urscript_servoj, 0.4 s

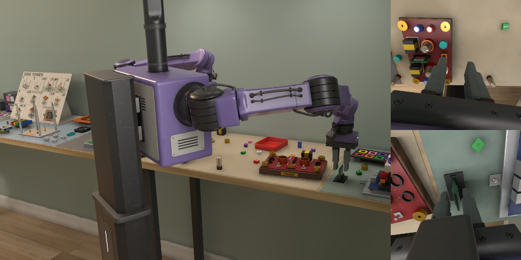R joints 99 37 63 76 -53 -84 31, 593 -238 49, 0 0 -100, 48 -88 0, 24. L joints 100 80 89 130 -43 -118 -71, 385 289 182, 0 0 -100, 32 -95 0, 32. Torso joints 722. Base. Camera -509 -1185 600, 48 83 -28, 86 -51 -5
servoj([1.7247, 0.6463, 1.0978, 1.3333, -0.9304, -1.4625, 0.5443]) # right
rq_move(191) # right
servoj([1.7517, 1.3894, 1.5573, 2.2612, -0.7434, -2.0679, -1.2341]) # left
rq_move(168) # left
set_torso([0.722])
set_base([0.000, 0.000, 0.0000])

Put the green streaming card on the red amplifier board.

servoj([1.7123, 0.6409, 1.0917, 1.3235, -0.9381, -1.4441, 0.5383]) # right
set_base([0.000, 0.000, -0.0005])
